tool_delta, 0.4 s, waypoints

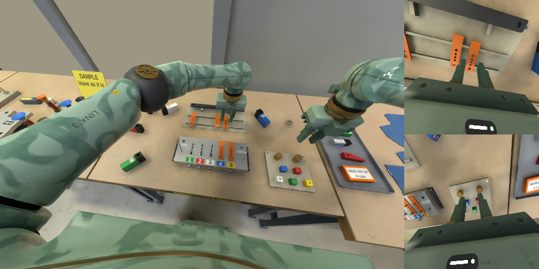R 340 365 240, -1 100 0, 99 1 -13, 28. L 110 453 406, 0 100 0, 99 1 -13, 28. Base. Camera 497, 0 82 58, 100 0 0

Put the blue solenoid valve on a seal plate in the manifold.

R500500500499501501500 L500500519500501500500 B500501500
